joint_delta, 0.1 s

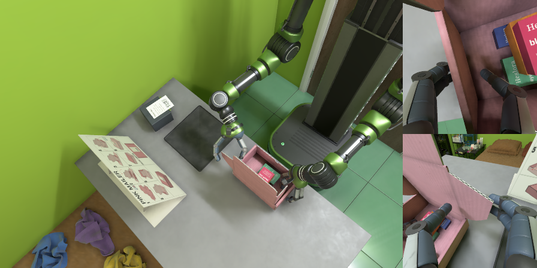R joints 10 10 77 69 -84 18, 647 -134 156, 75 46 -48, 52 -85 0, 67, tips 0 -43 146, 12 42 147, -12 41 146. L joints -6 7 77 38 -77 57, 568 109 24, 42 -2 -91, -37 -92 -15, 39, tips 0 28 145, 12 -28 146, -12 -28 146. Torso joints 758. Base. Camera 948 182 1304, -24 -37 -90, -68 72 -12

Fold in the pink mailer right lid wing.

R483466542499530519498t500501500i500499500m500499500 L499507469500520490501t500501500i500500500m500499500 B500500500
